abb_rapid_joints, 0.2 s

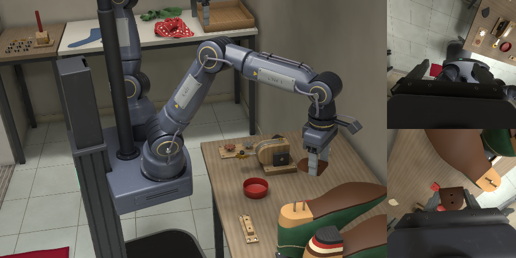R joints 7 25 -57 63 11 84 0, 375 -583 259, 0 0 -100, -84 -54 0, 60. L joints -32 6 2 69 -18 115 28, 339 164 465, 0 0 -100, 0 -100 0, 110. Torso joints 481. Base. Camera -251 -1455 990, 27 82 -50, 94 -35 -7
T_ROB_R: MoveAbsJ [6.9,25.4,-56.7,63.3,10.7,84.4,0.2], vmax, fine, tool0;
T_ROB_R: g_MoveTo 59.7;
T_ROB_L: MoveAbsJ [-32.3,6.1,2.5,69.2,-18.4,115.4,28.4], vmax, fine, tool0;
T_ROB_L: g_MoveTo 110.0;
Set_torso [481.3];
Set_base [0.0,0.0,0.0];

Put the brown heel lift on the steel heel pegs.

T_ROB_R: MoveAbsJ [12.4,23.7,-54.8,61.3,9.9,86.1,-20.2], vmax, fine, tool0;
T_ROB_R: g_MoveTo 49.7;
T_ROB_L: MoveAbsJ [-32.3,6.0,2.5,69.3,-18.4,115.3,28.5], vmax, fine, tool0;
Set_base [0.1,0.0,0.0];
